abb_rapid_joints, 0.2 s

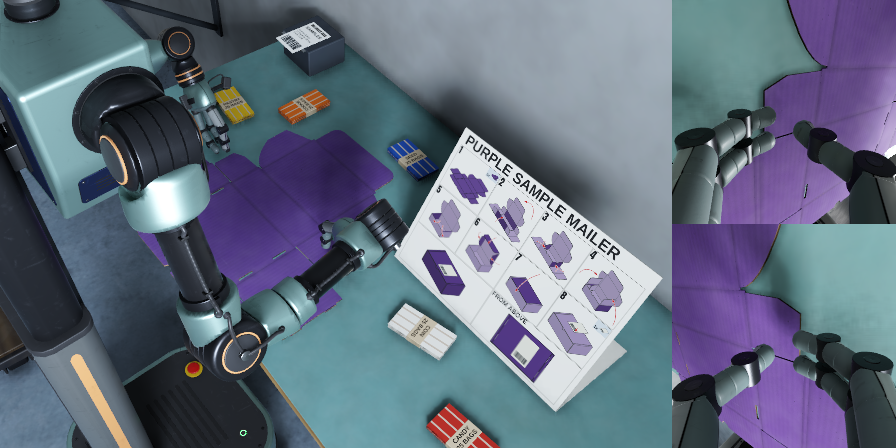R joints -7 20 103 53 -92 95, 378 -201 43, 0 56 -83, 3 -83 -56, 15, tips 0 -17 145, 12 15 147, -12 15 147. L joints -7 17 104 51 -93 97, 379 185 41, 0 -56 -83, 0 -83 56, 14, tips 0 16 145, 12 -15 146, -12 -15 146. Torso joints 851. Base. Camera -157 -872 1150, 40 50 -77, 77 -63 0
T_ROB_R: MoveAbsJ [-7.5,19.7,103.5,53.3,-91.9,95.0], vmax, fine, tool0;
T_ROB_R: g_MoveTo 14.6;
T_ROB_R: Set_thumb [0.0,-16.6,145.5];
T_ROB_R: Set_index [11.5,15.1,146.6];
T_ROB_R: Set_middle [-11.5,15.1,146.6];
T_ROB_L: MoveAbsJ [-7.3,16.6,103.7,50.6,-92.6,96.6], vmax, fine, tool0;
T_ROB_L: g_MoveTo 13.9;
T_ROB_L: Set_thumb [0.0,16.4,145.3];
T_ROB_L: Set_index [11.5,-14.6,146.3];
T_ROB_L: Set_middle [-11.5,-14.6,146.3];
Set_torso [851.3];
Set_base [0.0,0.0,0.0];

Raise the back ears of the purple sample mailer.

T_ROB_R: MoveAbsJ [-7.7,19.5,103.4,53.4,-91.5,96.4], vmax, fine, tool0;
T_ROB_R: g_MoveTo 14.8;
T_ROB_R: Set_index [11.5,15.5,147.0];
T_ROB_R: Set_middle [-11.5,15.5,147.0];
T_ROB_L: MoveAbsJ [-7.3,16.5,103.8,50.6,-92.6,96.6], vmax, fine, tool0;
T_ROB_L: g_MoveTo 14.4;
T_ROB_L: Set_thumb [0.0,16.6,145.7];
T_ROB_L: Set_index [11.5,-14.9,146.4];
T_ROB_L: Set_middle [-11.5,-14.9,146.4];
